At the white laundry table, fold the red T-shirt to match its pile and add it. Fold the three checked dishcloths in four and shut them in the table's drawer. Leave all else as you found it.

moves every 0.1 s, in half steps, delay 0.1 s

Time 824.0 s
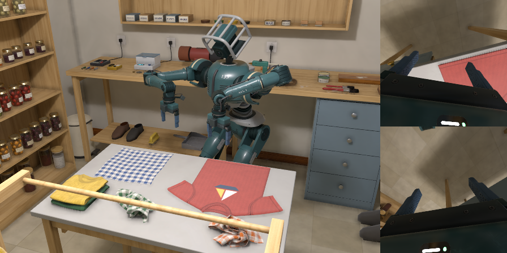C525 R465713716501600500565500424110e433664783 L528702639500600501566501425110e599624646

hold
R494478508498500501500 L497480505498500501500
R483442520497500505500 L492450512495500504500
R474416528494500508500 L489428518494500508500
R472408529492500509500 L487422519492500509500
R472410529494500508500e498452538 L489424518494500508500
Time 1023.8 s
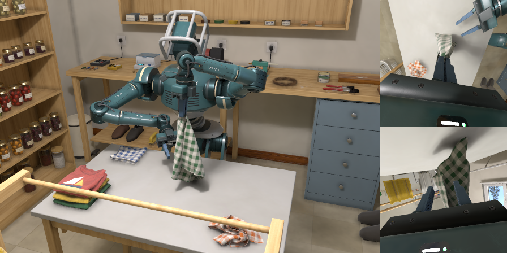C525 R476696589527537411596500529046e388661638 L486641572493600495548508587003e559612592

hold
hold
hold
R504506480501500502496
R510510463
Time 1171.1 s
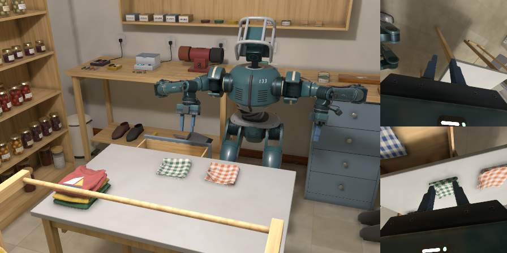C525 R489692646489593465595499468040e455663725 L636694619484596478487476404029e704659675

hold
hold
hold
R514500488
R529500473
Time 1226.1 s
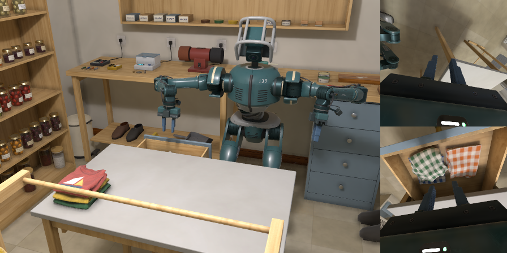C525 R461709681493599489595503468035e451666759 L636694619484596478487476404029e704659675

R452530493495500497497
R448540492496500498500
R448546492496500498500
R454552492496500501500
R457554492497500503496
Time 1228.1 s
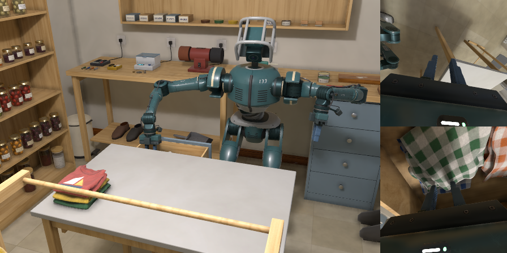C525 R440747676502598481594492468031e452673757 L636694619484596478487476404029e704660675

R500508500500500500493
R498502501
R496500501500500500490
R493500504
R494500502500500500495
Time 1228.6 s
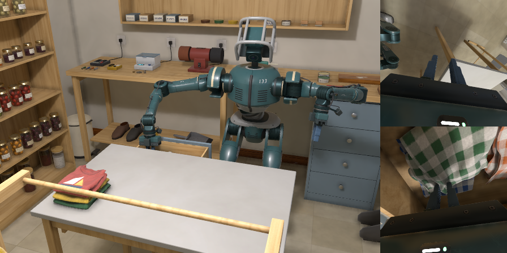C525 R439748676502598481594491468015e452673757 L636694619484596478487476404029e704659675

R491500502
R491500502500500500495
R491500502500500500495
R493500504500500500495
hold
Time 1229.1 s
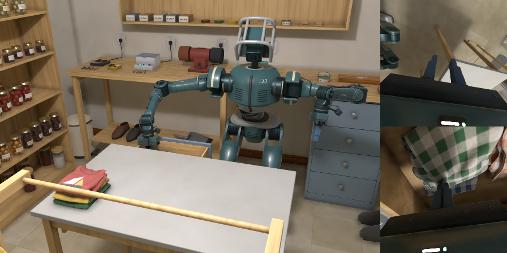C525 R437748677503598481594491468002e452673757 L636694619484596478487476404029e704659675

hold
hold
R500498500
R498488501498500494500
R497478503495500488500
R494476505496500485500
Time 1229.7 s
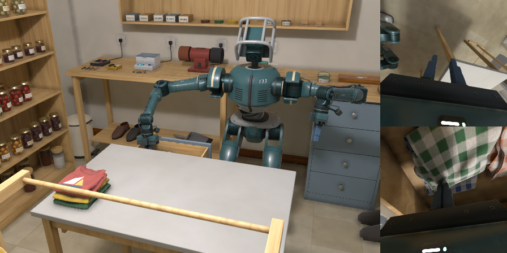C525 R437745677506598479594487468002e452672758 L636694619484596478487476404029e704659675

R495478504496500485500
R497486503497500490500
hold
hold
hold
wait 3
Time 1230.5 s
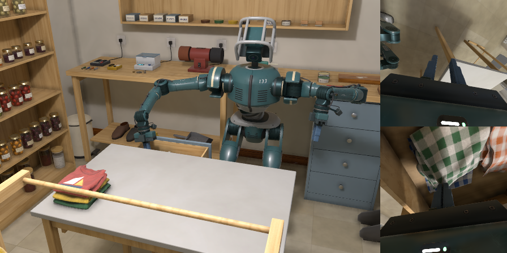C525 R436742678513596477593480469002e452671759 L636694619484596478487476404029e704659675

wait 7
R494500502499500496500
R487502506498500491500
R484506509496500493500
R487508509498500494500
R488508508
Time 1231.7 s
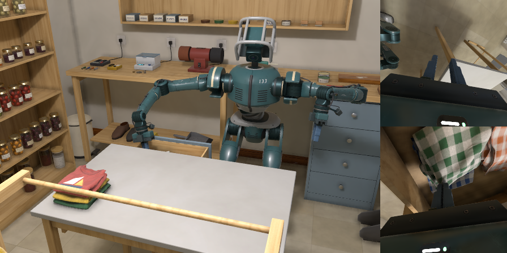C525 R434743679518595475592475469002e452672759 L636694619484596478487476404029e704659675

R491510505500500500512
R493506504
R491500505501500502515
R490492503503500503500
R491486502504500507500
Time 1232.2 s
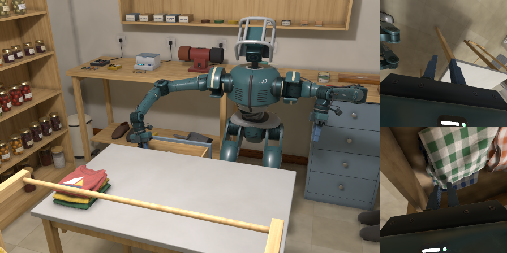C525 R431744681518595476592475469018e452672759 L636694619484596478487476404029e704659675

R497472503503500513500
R501460504503500516503
R507458505503500513500
R511462504505500509500
R518456503506500510500
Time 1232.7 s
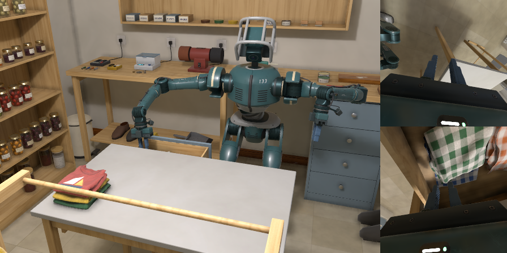C525 R431736682507597479594486468021e452668763 L636694619484596478487476404029e704659675

R525448505506500510503
R533442508506500510500
R539440509506500508500
R546442508505500506500
R552444508504500505500
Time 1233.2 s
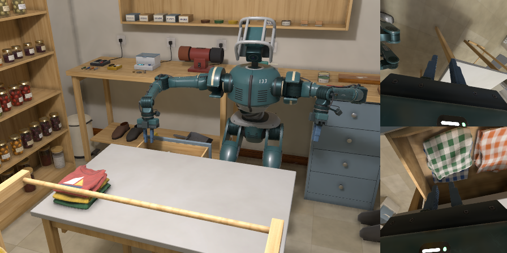C525 R439721683499599484595496468024e452665766 L636694619484596478487476404029e704659675

R553452507504500505500
R551460507
R544470505
R535478504
R520488502
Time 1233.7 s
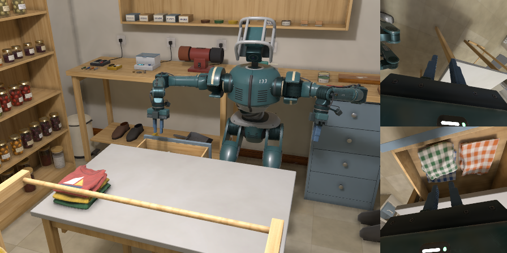C525 R453710685495599486595500468024e453663767 L636694619484596478487476404029e704659675

hold
R500500500
hold
R500500503500500500496
R502502514497500503500
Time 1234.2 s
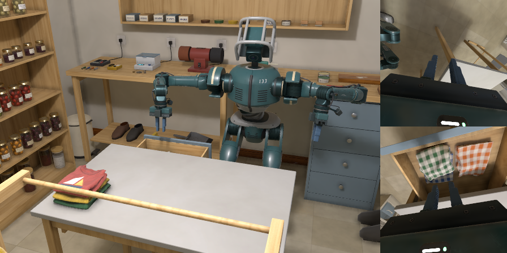C525 R454709685496599486595500468020e453663767 L636694619484596478487476404029e704659675

R503506529490500503495
R504512544484500506500
R504518554480500507494
R506524560477500509500e551448603
R510528565475498508492
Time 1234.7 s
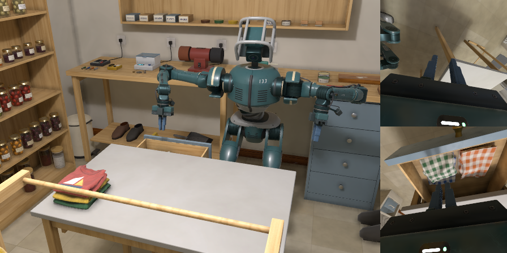C525 R455714699489595469595501468004e461653787 L636694619484596478487476404029e704659675

R514534569475498508500
R516542568477500507500
R514550554478500508500
R510556536481500506500
R507560520485500504500e511514517
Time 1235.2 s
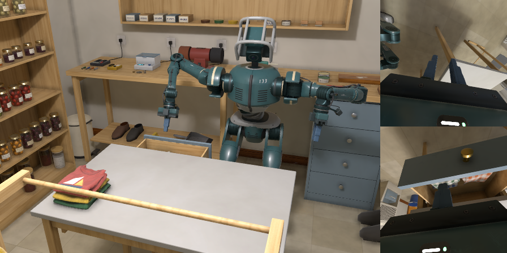C525 R459725712484587453595500468000e476643804 L636694619484596478487476404029e704659675

R503560510490500503500e496528508
R503554503491500502500e491534502
R503544503
R501524502
hold
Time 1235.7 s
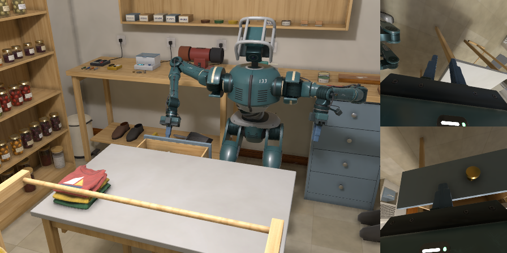C525 R460737714482583447595500468000e475650805 L636694619484596478487476404029e704659675

hold
hold
R496504493
R494506484
R492504478
R492500478
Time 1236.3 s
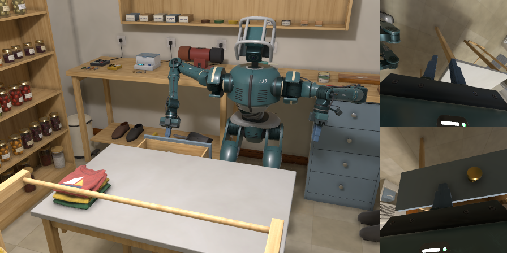C525 R459738712482583447595500468000e472652803 L636694619484596478487476404029e704659675

R491498477
R487498464
R483498452
R482498447
R479498442
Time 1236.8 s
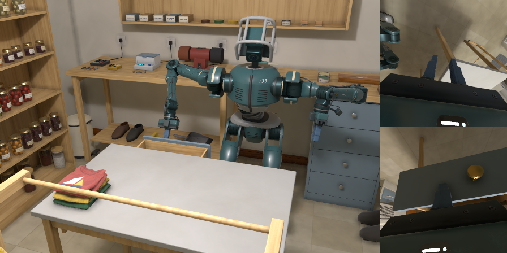C525 R457738706482584449595500467000e467654797 L636694619484596478487476404029e704659675

R478498437
R476498431
R477498430
R476498429
R477498430
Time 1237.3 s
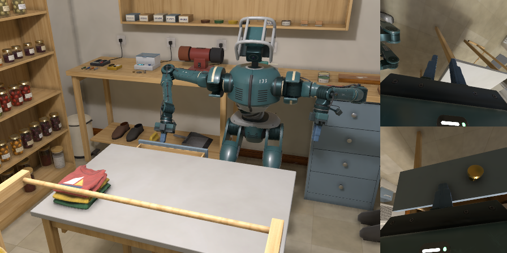C525 R452738693482584449594500467000e459659786 L636694619484596478487476404029e704659675

R477496430
R477496430
R476496429494498502500
R477496430
R478496434
